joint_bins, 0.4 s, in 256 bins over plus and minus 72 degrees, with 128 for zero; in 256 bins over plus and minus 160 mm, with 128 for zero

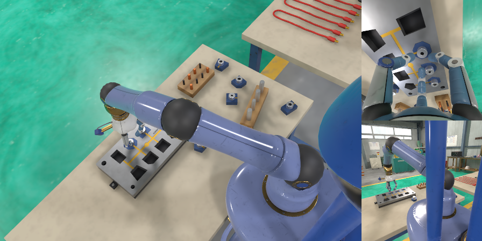R joints -34 54 -33 76 32 59 45, 606 145 929, 0 1 -100, 64 -77 -1, 33, tips 0 -25 146, 20 13 146, -22 13 146. Torso joints 586. Base. Camera -5 428 1965, 41 -36 -84, -76 -64 -10

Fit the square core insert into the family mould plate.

139 112 130 157 124 114 98 106 128 123 128 133 131 129 124 130 129 128 128 128 128
